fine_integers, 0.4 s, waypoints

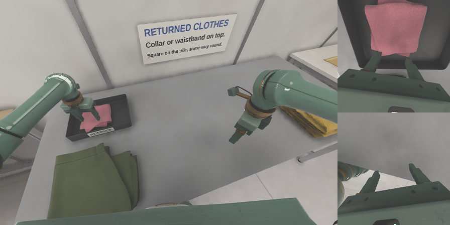R 346 -273 179, -1 0 -100, 71 -71 0, 81. L 519 353 81, 0 1 -100, 3 -100 -1, 66. Base. Head -4 52. Camera 135 -5 585, 61 -4 -79, -7 -100 0
34636,-27331,17890,-29010,-12043,104,8143,51850,35265,8091,-31347,-433,-8,6597,0,0,0,-698,9075

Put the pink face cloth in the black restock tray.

34630,-27321,17895,-29010,-12043,101,8143,50883,36379,7371,-31321,-1260,9,3197,-3,21,1,-698,9080
